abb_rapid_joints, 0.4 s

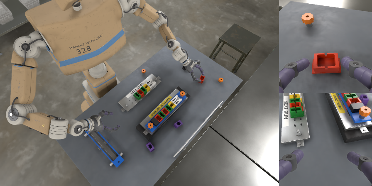R joints 51 41 -52 91 -64 7 133, 420 -122 125, 9 76 -65, 99 -12 0, 68, tips 0 -43 146, 0 42 146. L joints 2 47 -19 92 4 -45 152, 482 534 34, 71 37 -59, 46 -89 0, 50, tips 0 33 146, 0 -33 147. Torso joints 583. Base. Camera 776 -220 1062, -38 29 -88, 60 80 0
T_ROB_R: MoveAbsJ [50.9,40.8,-52.4,91.5,-63.9,6.9,132.6], vmax, fine, tool0;
T_ROB_R: g_MoveTo 68.3;
T_ROB_R: Set_thumb [0.0,-42.8,145.7];
T_ROB_R: Set_index [0.0,42.1,146.5];
T_ROB_L: MoveAbsJ [1.7,47.2,-18.9,91.7,3.8,-45.0,151.7], vmax, fine, tool0;
T_ROB_L: g_MoveTo 49.8;
T_ROB_L: Set_thumb [0.0,33.2,146.1];
T_ROB_L: Set_index [0.0,-33.2,146.5];
Set_torso [583.5];
Set_base [0.0,0.0,0.0];

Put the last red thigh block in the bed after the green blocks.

T_ROB_R: MoveAbsJ [50.9,40.8,-52.3,91.6,-63.9,6.9,132.6], vmax, fine, tool0;
T_ROB_R: g_MoveTo 68.5;
T_ROB_R: Set_thumb [0.0,-42.1,145.7];
T_ROB_R: Set_index [0.0,42.5,146.5];
T_ROB_L: MoveAbsJ [2.8,44.0,-17.9,87.8,4.8,-42.5,147.9], vmax, fine, tool0;
T_ROB_L: g_MoveTo 34.8;
T_ROB_L: Set_thumb [0.0,24.6,146.0];
T_ROB_L: Set_index [0.0,-26.0,146.0];
Set_base [0.0,-0.1,0.0];
